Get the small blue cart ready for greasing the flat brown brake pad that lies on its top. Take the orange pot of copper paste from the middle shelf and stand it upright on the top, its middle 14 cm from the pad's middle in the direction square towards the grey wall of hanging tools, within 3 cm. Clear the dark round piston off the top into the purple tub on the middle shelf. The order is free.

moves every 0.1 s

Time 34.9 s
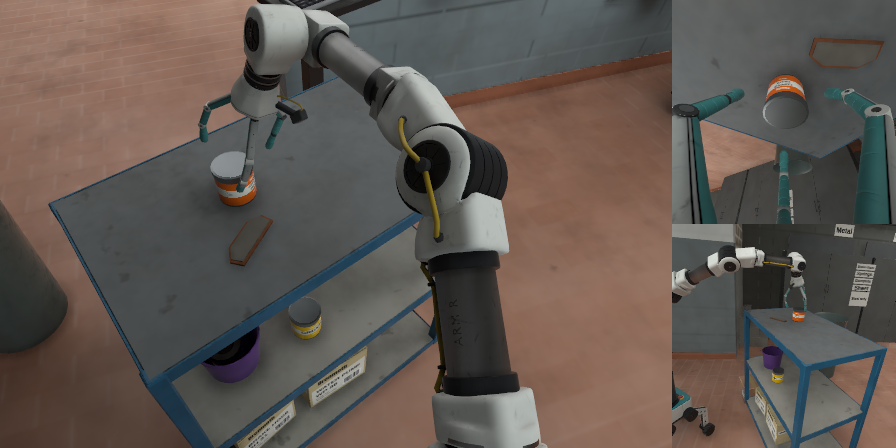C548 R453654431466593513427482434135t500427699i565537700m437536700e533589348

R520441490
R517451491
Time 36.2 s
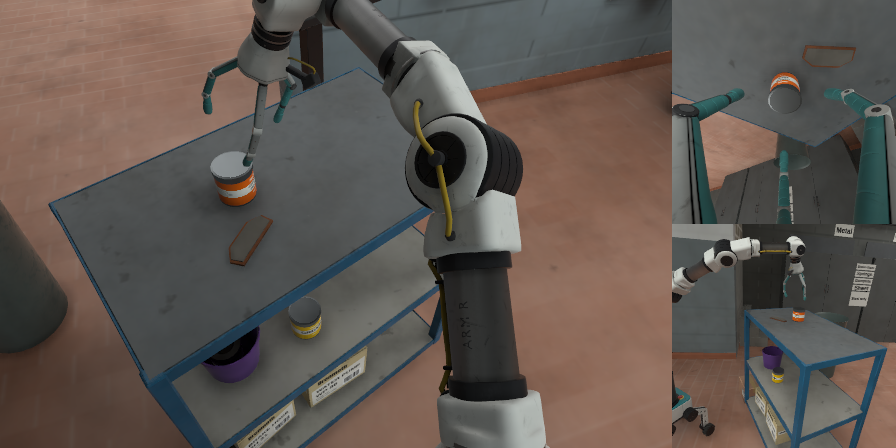C548 R459635429466593513427482434134t500427699i564537700m437537700e534583345

done
